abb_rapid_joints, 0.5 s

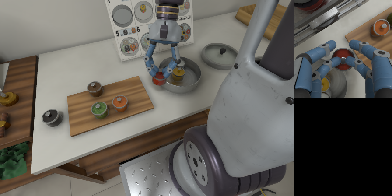R joints 9 8 127 10 70 -74, 599 -1 145, -38 23 -90, 51 86 1, 23, tips 18 -20 147, 18 19 147, -18 12 144, -18 -12 144. Torso joints 332. Camera 304 163 472, 53 -21 -82, -37 -93 0
MoveAbsJ [8.7,7.6,127.3,10.4,69.8,-73.9], vmax, fine, tool0;
g_MoveTo 23.0;
Set_thumb [18.4,-19.7,146.7];
Set_index [18.4,19.3,146.6];
Set_middle [-18.4,11.8,144.5];
Set_ring [-18.4,-12.4,144.5];
Set_torso [331.7];

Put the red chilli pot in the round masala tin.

MoveAbsJ [23.1,15.3,116.5,3.2,74.0,-84.5], vmax, fine, tool0;
Set_thumb [18.4,-19.9,146.7];
Set_index [18.4,19.6,146.9];
Set_middle [-18.4,-4.8,136.6];
Set_ring [-18.4,4.2,136.8];
